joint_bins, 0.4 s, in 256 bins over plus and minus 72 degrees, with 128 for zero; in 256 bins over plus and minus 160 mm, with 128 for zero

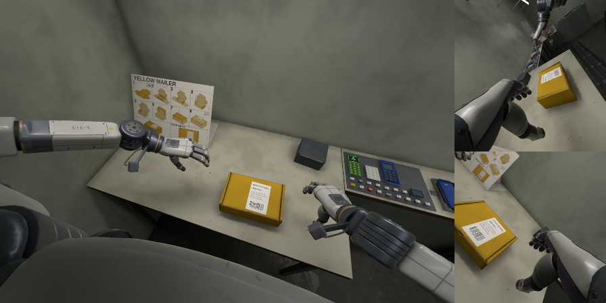R joints 23 61 -55 142 17 -67 56, 392 -162 1034, 12 5 -99, 93 34 12, 80, tips 15 -1 124, 21 95 125, 4 94 125, -13 95 122, -27 93 107. L joints 90 80 -123 114 -29 27 87, 416 243 1036, 12 -32 -94, -32 88 -34, 80, tips 15 1 124, 21 -94 126, 4 -94 126, -13 -95 121, -27 -96 106. Torso joints 860. Head 18 52. Camera 121 23 1564, 58 19 -79, 31 -95 0

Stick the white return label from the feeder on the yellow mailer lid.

126 137 130 129 131 138 127 213 128 128 128 128 128 128 128 128 128 128 128 128 128 128 128 128 132 128 129 127 128 129 212 128 128 128 128 128 128 128 128 128 128 128 128 128 128 129 128 128 128
